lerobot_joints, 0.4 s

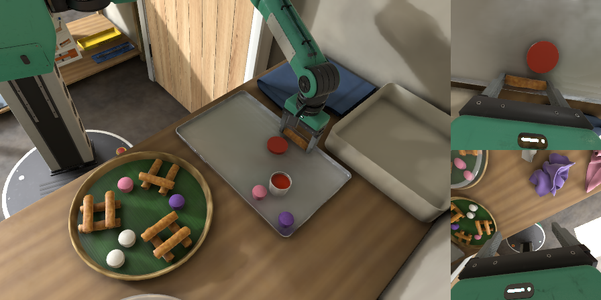R joints 107 31 -90 98 -74 96 -112, 568 -107 1052, 0 0 -100, 0 -100 0, 110. L joints 92 89 -107 87 91 -74 -72, 456 684 797, 0 -1 -100, -94 -34 0, 87. Torso joints 550. Base. Camera 889 240 1475, -54 28 -79, 38 92 6
{"right_j1.pos": 107.4, "right_j2.pos": 31.3, "right_j3.pos": -90.4, "right_j4.pos": 98.0, "right_j5.pos": -74.0, "right_j6.pos": 96.4, "right_j7.pos": -112.4, "right_grip.pos": 100, "left_j1.pos": 91.8, "left_j2.pos": 89.0, "left_j3.pos": -107.1, "left_j4.pos": 86.8, "left_j5.pos": 91.4, "left_j6.pos": -74.3, "left_j7.pos": -72.5, "left_grip.pos": 79, "t1.pos": 549.7, "forward.pos": 0.0, "left.pos": 0.0, "turn_left.pos": 0.0}

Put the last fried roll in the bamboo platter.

{"right_j1.pos": 107.4, "right_j2.pos": 31.3, "right_j3.pos": -90.4, "right_j4.pos": 98.0, "right_j5.pos": -74.0, "right_j6.pos": 96.4, "right_j7.pos": -112.4, "right_grip.pos": 100, "left_j1.pos": 91.9, "left_j2.pos": 89.1, "left_j3.pos": -107.1, "left_j4.pos": 86.7, "left_j5.pos": 91.5, "left_j6.pos": -74.5, "left_j7.pos": -72.7, "left_grip.pos": 76, "t1.pos": 549.7, "forward.pos": 0.0, "left.pos": 0.0, "turn_left.pos": 0.0}
